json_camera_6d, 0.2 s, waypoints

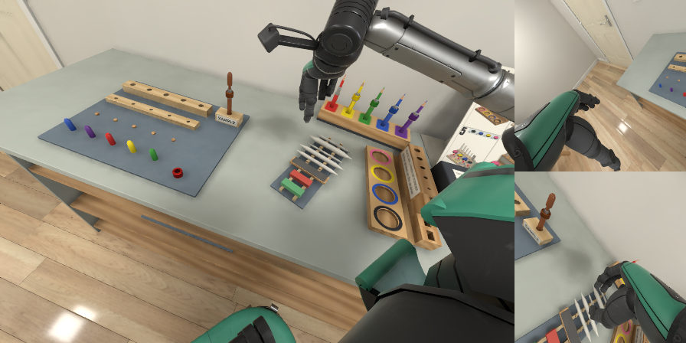R 115 -141 467, 3 66 75, 10 -75 66, 31, tips 15 24 124, 24 70 125, 7 70 125, -10 40 66, -21 39 60. L -441 -157 -35, -12 64 76, 75 55 -36, 96, tips 15 12 123, 21 -106 124, 4 -106 125, -13 -107 122, -28 -104 102. Base. Head -32 39. Camera 1213, 11 -64 -76
{"right": {"position": [0.115, -0.141, 0.467], "rotation": [-0.995, -0.056, 0.083, 0.096, -0.749, 0.655], "gripper": 0.031, "thumb": [0.015, 0.024, 0.124], "index": [0.024, 0.070, 0.125], "middle": [0.007, 0.070, 0.125], "ring": [-0.010, 0.040, 0.066], "little": [-0.021, 0.039, 0.060]}, "left": {"position": [-0.441, -0.157, -0.035], "rotation": [0.648, -0.528, 0.549, 0.752, 0.554, -0.356], "gripper": 0.096, "thumb": [0.015, 0.012, 0.123], "index": [0.021, -0.106, 0.124], "middle": [0.004, -0.106, 0.125], "ring": [-0.013, -0.107, 0.122], "little": [-0.028, -0.104, 0.102]}, "base": [0.000, 0.000, 0.000], "head": [-0.566, 0.683]}

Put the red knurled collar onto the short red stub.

{"right": {"position": [0.061, -0.126, 0.457], "rotation": [-1.000, 0.016, 0.021, 0.001, -0.760, 0.650], "gripper": 0.031, "thumb": [0.015, 0.024, 0.124], "index": [0.024, 0.070, 0.125], "middle": [0.007, 0.070, 0.125], "ring": [-0.010, 0.040, 0.065], "little": [-0.021, 0.039, 0.059]}, "left": {"position": [-0.441, -0.157, -0.035], "rotation": [0.648, -0.528, 0.548, 0.752, 0.554, -0.356], "gripper": 0.096, "thumb": [0.015, 0.012, 0.123], "index": [0.021, -0.106, 0.124], "middle": [0.004, -0.106, 0.125], "ring": [-0.013, -0.107, 0.122], "little": [-0.028, -0.104, 0.102]}, "base": [0.000, 0.000, 0.000], "head": [-0.566, 0.681]}
